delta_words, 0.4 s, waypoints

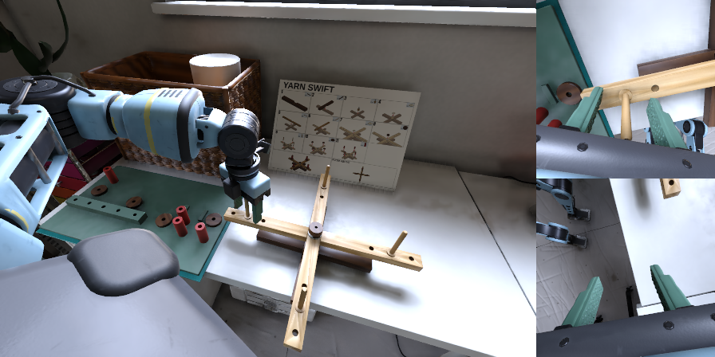R 415 328 88, -34 93 11, 31 0 95, 62. L -50 416 357, 1 100 -1, 72 -1 -69, 57. Base. Head 39 41. Camera 510, 0 66 75, 100 0 0

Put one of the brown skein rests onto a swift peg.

R right 0 L left 8 up 68 away 3 cw 3 B500500500
